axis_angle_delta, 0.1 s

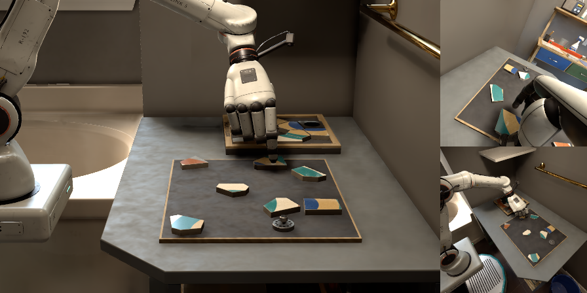R 659 19 53, 21 0 -98, -2 -100 -1, 43, tips 21 22 177, 21 111 178, 9 62 105, -14 57 94, -31 55 85. Base. Camera 520 -1418 535, 2 95 -32, 100 -2 0

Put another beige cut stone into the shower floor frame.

position: -0.1 0.0 0.0; rotation: -0.61 0.78 0.14 0.4; gripper: 4.3; thumb: 0.0 0.0 0.0; index: 0.0 0.0 0.0; middle: 0.0 0.0 -0.1; ring: 0.0 0.0 0.0; little: 0.1 0.0 0.0
base: 0.0 0.0 0.0
